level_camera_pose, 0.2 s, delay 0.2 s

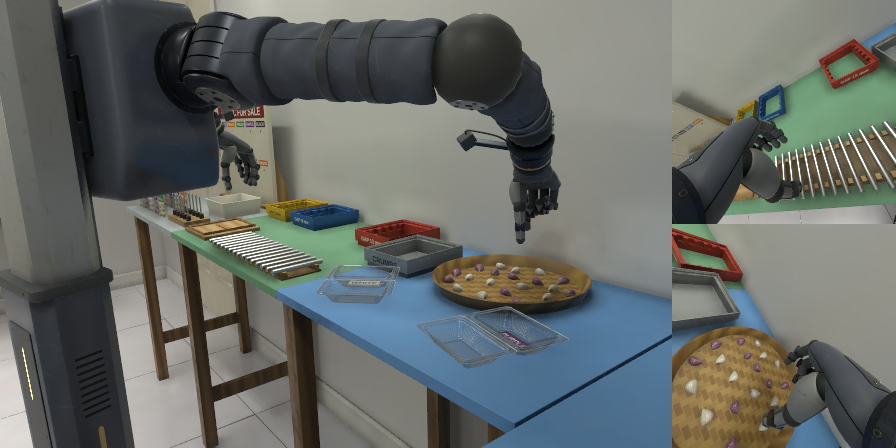R 330 234 923, 0 100 0, 44 0 90, 55, tips 15 -1 125, 15 94 125, 6 44 74, -10 40 66, -22 39 60. L -245 167 1283, 0 100 0, -65 0 -76, 60, tips 15 -10 124, 21 -84 125, 4 -84 125, -12 -85 122, -27 -87 109. Camera 352, -1 22 98, 100 5 0
R583558481500600500544500590055t500500500i500500500m500500500r500500500l500500500 L439542571500600500435500424060t500500500i500500500m500500500r500500500l500500500

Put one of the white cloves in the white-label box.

R582563481500600500544500590029t501517482i501480482m500500501
